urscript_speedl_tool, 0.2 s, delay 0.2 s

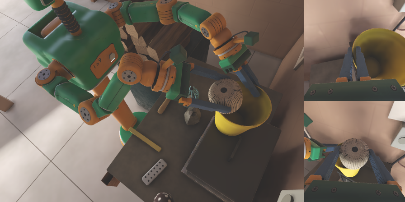R 115 388 210, 91 40 -12, -16 6 -99, 71. L 236 487 263, 54 58 -62, -70 -10 -71, 8. Camera 870, -13 88 46, 99 15 0

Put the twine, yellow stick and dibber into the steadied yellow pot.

speedl(in_tool([-0.001, -0.038, 0.078, -0.02, 0.08, -0.04]), a=5) # right
rq_move(47) # right
speedl(in_tool([0.000, -0.002, 0.000, 0.00, 0.00, 0.00]), a=5) # left
rq_move(238) # left
